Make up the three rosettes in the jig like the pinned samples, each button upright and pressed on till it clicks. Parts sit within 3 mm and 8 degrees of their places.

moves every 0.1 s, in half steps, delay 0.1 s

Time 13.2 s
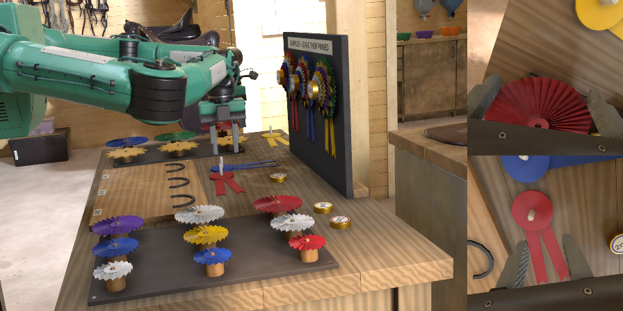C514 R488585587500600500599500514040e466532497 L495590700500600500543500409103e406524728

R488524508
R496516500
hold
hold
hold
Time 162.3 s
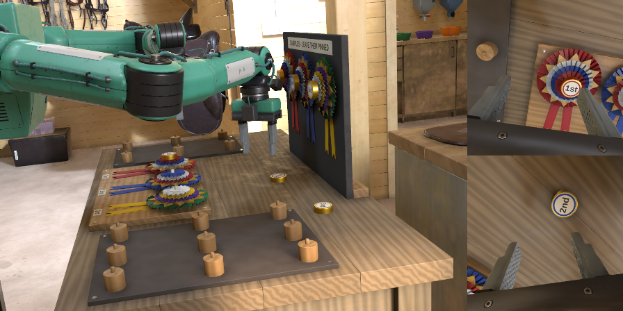C514 R513584573500600500590501456060e465528493 L459566623500600500517500401080e427518710

R528522500500488498500
R510522500500494498500
R500510500
hold
hold
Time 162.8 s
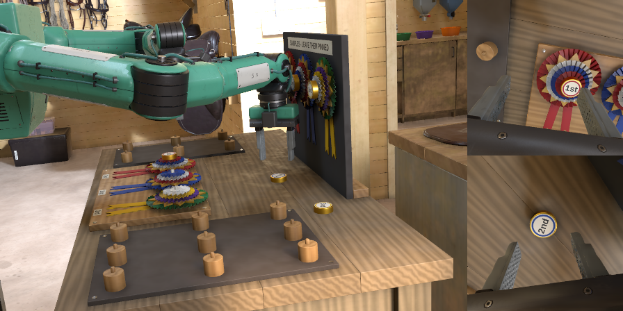C514 R521588573500600500594500466060e467530497 L459566623500600500517500401080e427518710

hold
R498516504
R500532510
R500542510
R500542506498500500500
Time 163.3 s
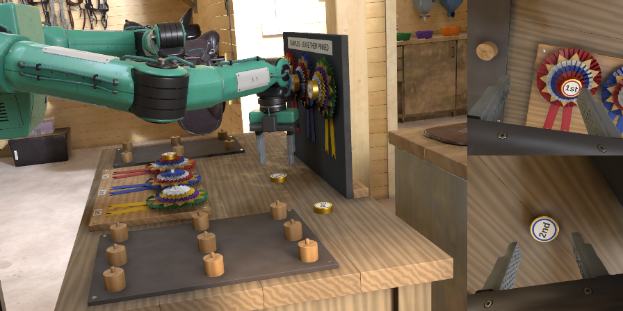C514 R521593575500600500594500466060e466533499 L459566623500600500517500401080e427518710

R500538504
R498528502
R498514500
hold
hold
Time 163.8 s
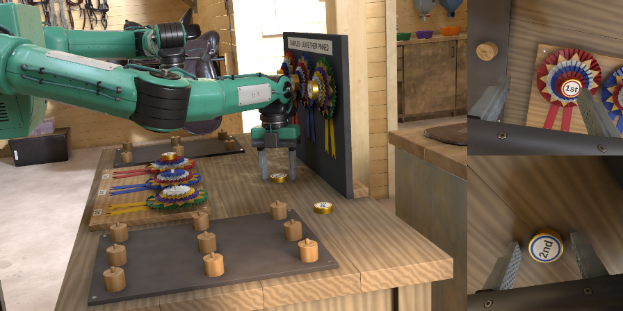C514 R522601575500600500594500466060e466536501 L459566623500600500517500401080e427518710

R498496498500500500460
R498496498500500500460
R498498500500500500460
R498498500500500500490
R498498500500500500490
R498494500500500500490
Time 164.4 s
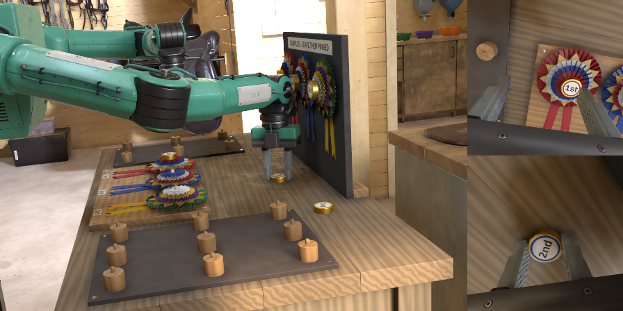C514 R522601575500600500594500466038e466536501 L459566623500600500517500401080e427518710

R496488500
R496478500
R498474500
R498482500
hold
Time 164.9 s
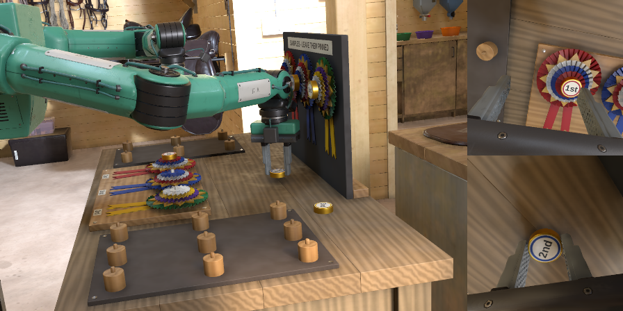C514 R522597575500600500594500466038e466534500 L459566623500600500517500401080e427518710

hold
R498474500500502500500e504484502
R498452500500504500500e506474500
R492448500500516500500
R486456500500532500500
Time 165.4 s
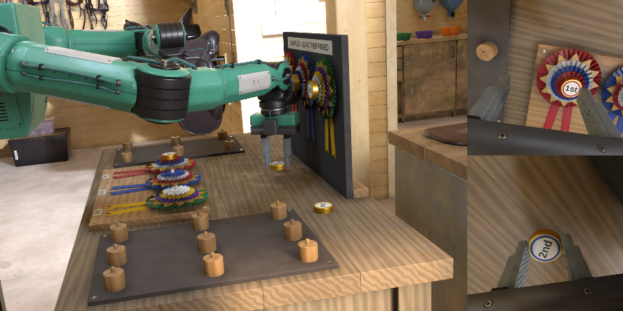C514 R521590575500600500593500463038e467530499 L459566623500600500517500401080e427518710

R476464498500538500500
R466472497502538500500
R460480497502538500500
R458490499500536500500
R456494499500536500500
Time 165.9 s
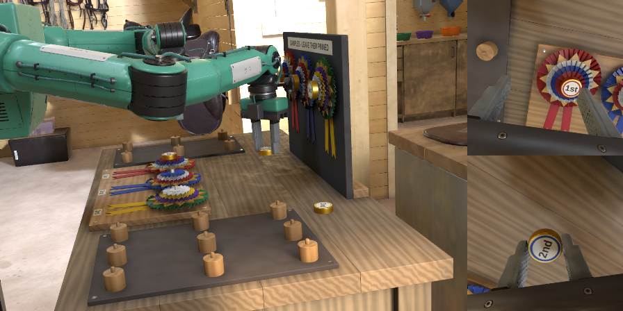C514 R513583575500600500574500433038e466530494 L459566623500600500517500401080e427518710

R454498499500538500500e494506486
R456498497500538500500e494504486
R456498497500536502500e494506488
R454498499500536502500
R456498499500538500500
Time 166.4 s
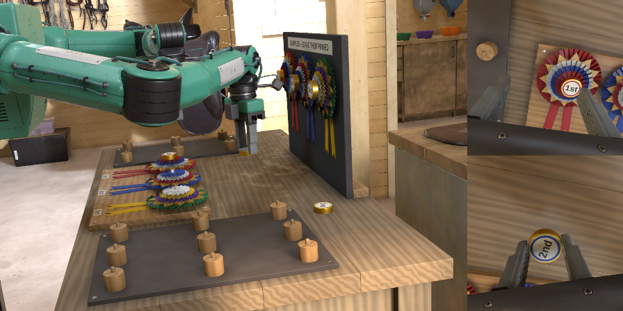C514 R501582574500600500546500411038e463532489 L459566623500600500517500401080e427518710

R456498497500538500500
R454500497500536500500
R454500497500536500500
R456498497500538500500
R456498499500538500500
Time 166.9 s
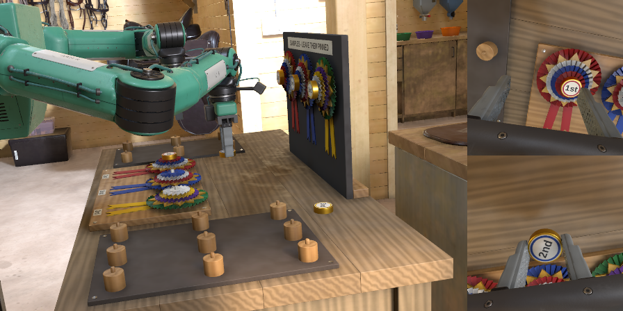C514 R489582574500600500511500401038e461535485 L459566623500600500517500401080e427518710

R456498499500538500500
R456498499500538500500e494506490
R454500499500536500500e494508492
R454500497500536500500e494510494
R456498497500538500500e494510494
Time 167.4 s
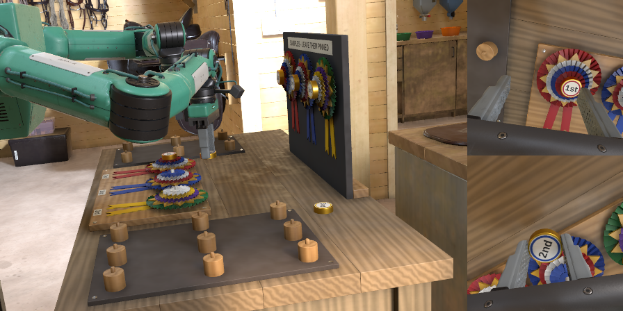C514 R479582573500600500478500402038e459537483 L459566623500600500517500401080e427518710

R456498499500538500500
R454498499500538502500
R454500497500538502500
R456500499500536500500
R456500499500536500500
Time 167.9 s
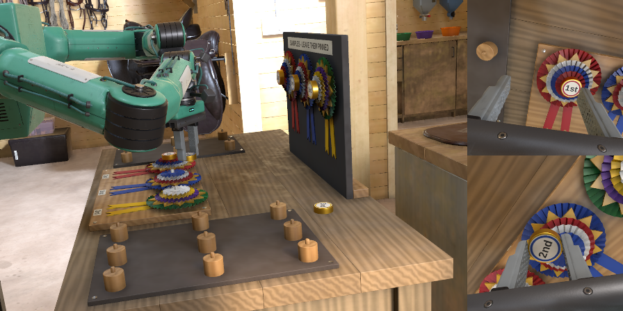C514 R465583572500600500442500419038e457541481 L459566623500600500517500401080e427518710

R458504499500536500500
R468514498500528500500
R478522500500518500500
R488516500500510500500
hold
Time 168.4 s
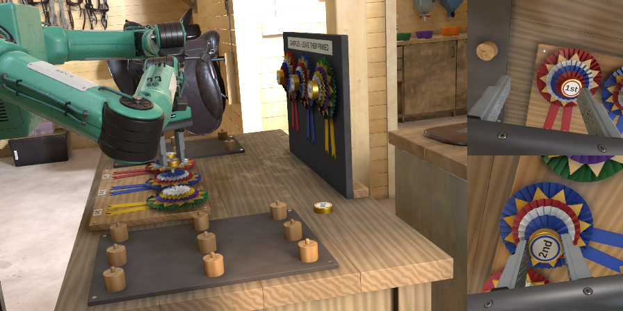C514 R457586572500600500423499436038e455545481 L459566623500600500517500401080e427518710

hold
hold
R500500498
R502502498
R500504498500498500500
R498506500
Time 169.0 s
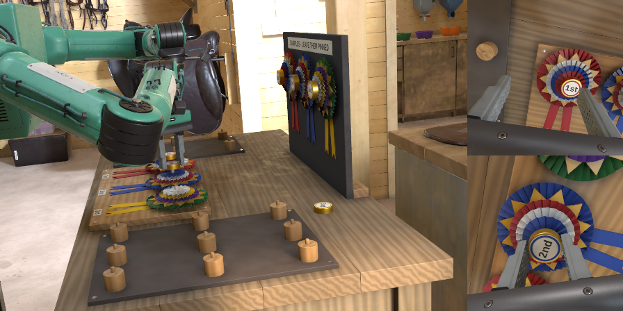C514 R457587572500600500423499436038e455545480 L459566623500600500517500401080e427518710

R498510500
R500512500
hold
hold
hold
R500500500500500498511
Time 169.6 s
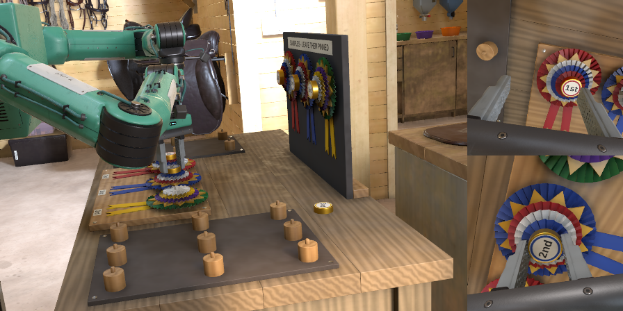C514 R458589572499600500423499436038e454546480 L459566623500600500517500401080e427518710

R500498500
R498490500
R496482500
R496482502
R498486502e506488500
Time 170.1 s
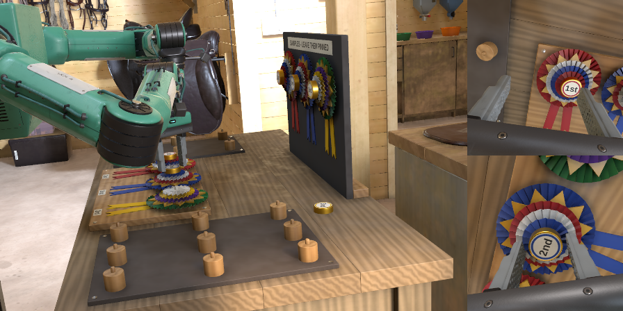C514 R458587572500600500423500436049e455545480 L459566623500600500517500401080e427518710

R498492500
hold
hold
R498498500500500500467
hold
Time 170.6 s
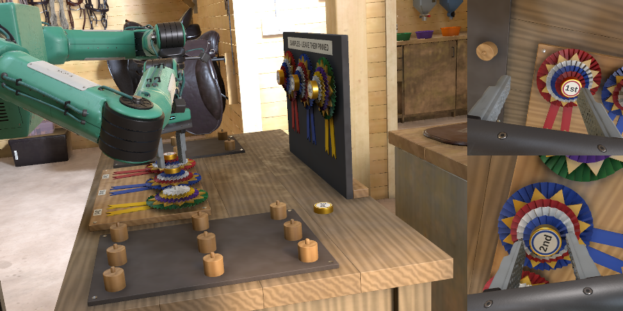C514 R457586572500600500423500436049e455544480 L459566623500600500517500401080e427518710

hold
hold
R498504500
R498510500
R498518500
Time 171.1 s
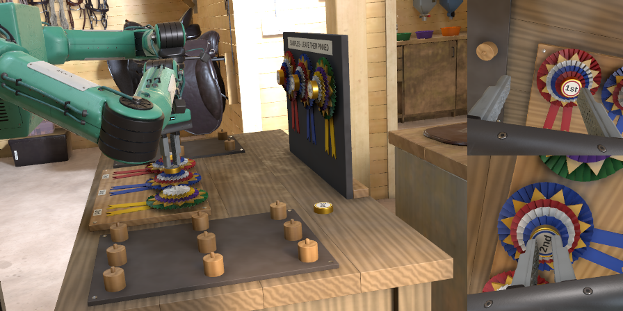C514 R458587572500600500423500436016e455545480 L459566623500600500517500401080e427518710

R498522500
R498534500
R498542500
R498546498
hold
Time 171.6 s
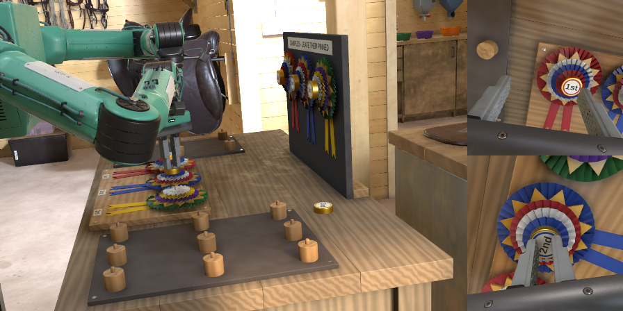C514 R457587572501600500423501436016e455545480 L458566623500600500517500401080e427518710

R498538498
R498520498
R498506498
R498494500
R498486500500500498530
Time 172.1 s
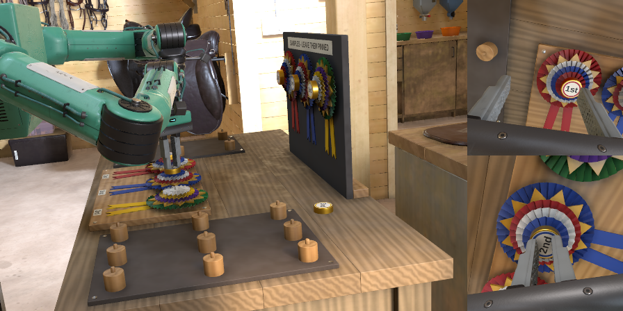C514 R458587572499600500423499436016e455545480 L459566623500600500517500401080e427518710

R496484500
hold
hold
R498498500
hold
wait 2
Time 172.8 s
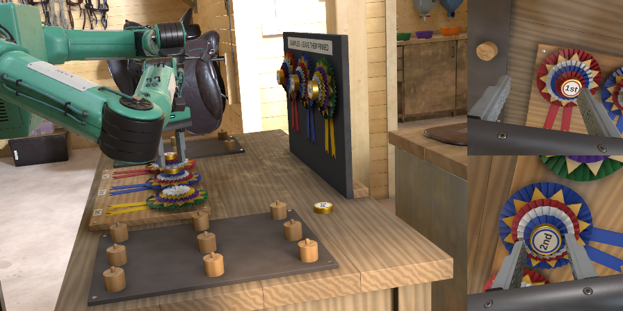C514 R457585572500600500423500436046e455544480 L459566623500600500517500401080e427518710

hold
R522498484500496500514
R549498465500488500500
R567498451500484500500
R575496445500482500500
R581496443500480500500
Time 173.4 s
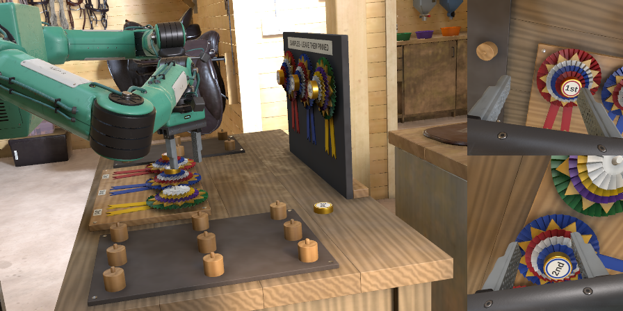C514 R469585564500600500430500429060e453541474 L459566623500600500517500401080e427518710

R585496441500478500500e488474468
R585496441500478500500e490474472
R583496441500478498500e494478482
R583496441500478498500
R585496441500478500500
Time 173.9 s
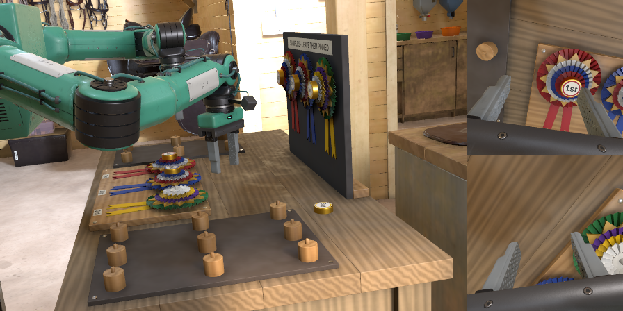C514 R493584548500600500446500416060e450535466 L459566623500600500517500401080e427518710

R585496441500478500500
R583496441500480498500
R583494441500480498500
R583494443498478498500
R583496445498478498500
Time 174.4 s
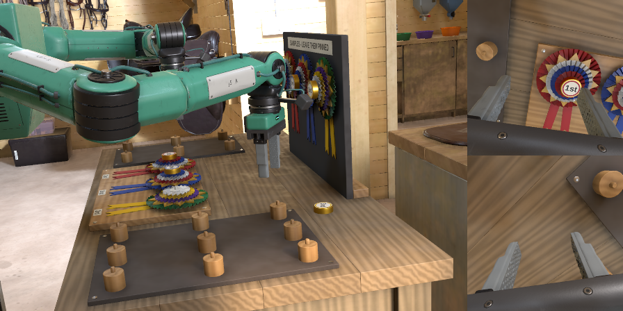C514 R520584530500600501466500406060e451531466 L459566623500600500517500401080e427518710

R579498447500480500500
R571500451500482500500
R557504461498484498500e524488530
R536516477498490498500
R516524490500494498500
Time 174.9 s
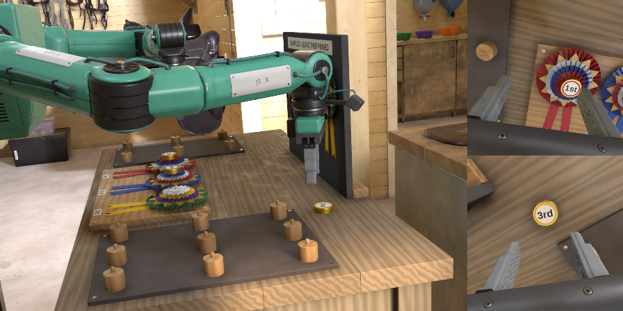C514 R538586518499600500481500402060e456529473 L459566623500600500517500401080e427518710

R502518498
R498504500
hold
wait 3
R498496504
hold
